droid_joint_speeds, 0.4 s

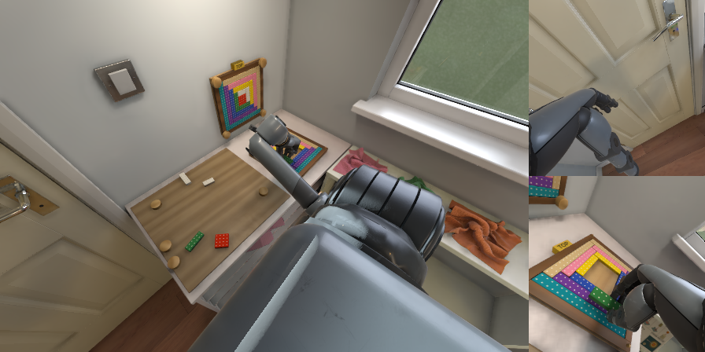R joints -6 23 13 108 -12 -102 77, 393 -542 78, -1 2 -100, -5 -100 -2, 17, tips 17 29 123, 25 63 125, 6 62 125, -13 41 58. L joints 1 45 24 119 49 -90 5, 495 471 236, 0 0 -100, -100 0 0, 96, tips 17 13 122, 29 -106 123, 6 -107 125, -18 -107 121. Torso joints 690. Base. Head -50 51. Camera 99 -59 639, 40 -49 -78, -77 -64 0

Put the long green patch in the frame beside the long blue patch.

[0.23, 0.24, 0.16, -0.62, 0.20, 0.42, -0.18, 0.98, 0.000, 0.000, 0.000, 0.000, 0.000, 0.000, 0.000, 0.000, 0.000, 0.000, 0.004, -0.001, 0.00, 0.00, 0.00, 0.00, 0.00, 0.00, 0.00, 0.00, 0.000, 0.000, 0.000, 0.000, 0.000, 0.000, 0.000, 0.000, 0.000, 0.000, 0.000, 0.000, 0.000, 0.000, 0.000, 0.000, 0.00, 0.00]
